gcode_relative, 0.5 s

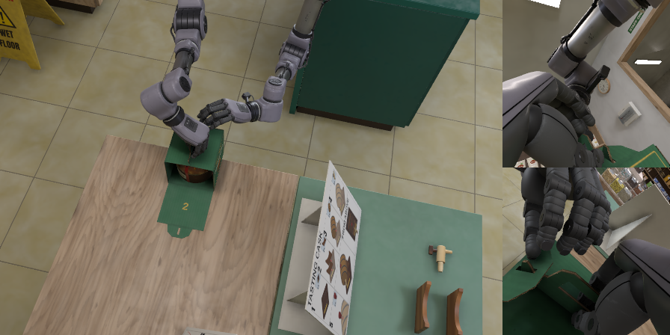R 664 39 153, 15 2 -99, -16 99 0, 0, tips 15 31 123, 20 43 123, 5 43 124, -10 44 120, -28 48 110. L 580 32 180, 67 -68 -31, -22 22 -95, 29, tips 15 -25 124, 22 -69 126, 5 -69 125, -13 -69 122, -33 -70 109. Base. Camera 1381 408 1488, -47 -13 -87, -35 94 5

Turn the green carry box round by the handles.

T2 G91 G1 X-53.6 Y38.1 Z0.1 A0.0 B0.0 C0.0 S30.2
T2 M100 (thumb) 2.7 -4.0 -0.4
